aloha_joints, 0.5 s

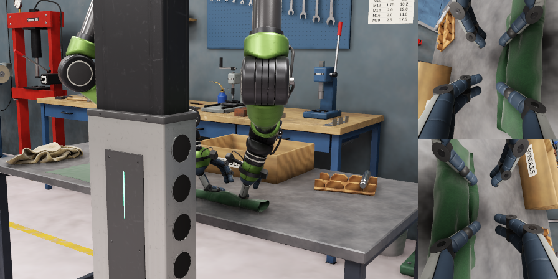R joints -30 -31 102 20 -65 6, 286 -51 41, 58 42 -70, 77 0 64, 24, tips 0 -22 146, 12 19 147, -12 19 146. L joints -33 -30 102 19 -65 9, 285 41 43, 58 -43 -70, -77 0 -64, 24, tips 0 22 147, 12 -19 146, -12 -19 146. Torso joints 839. Base. Camera -1011 -862 458, 79 59 -17, 60 -80 0
[-0.574, -0.526, 1.773, 0.339, -1.133, 0.160, 0.19, 0.000, 0.022, 0.147, 0.012, -0.019, 0.146, -0.012, -0.019, 0.146, -0.522, -0.537, 1.774, 0.345, -1.136, 0.111, 0.19, 0.000, -0.022, 0.146, 0.012, 0.019, 0.147, -0.012, 0.019, 0.146, 0.839, 0.000, 0.000, 0.000]

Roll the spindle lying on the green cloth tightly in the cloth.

[-0.498, -0.471, 1.731, 0.342, -1.165, 0.088, 0.20, 0.000, 0.023, 0.146, 0.012, -0.019, 0.147, -0.012, -0.019, 0.147, -0.451, -0.480, 1.734, 0.347, -1.171, 0.049, 0.19, 0.000, -0.022, 0.146, 0.012, 0.019, 0.146, -0.012, 0.019, 0.146, 0.839, 0.000, 0.000, 0.000]
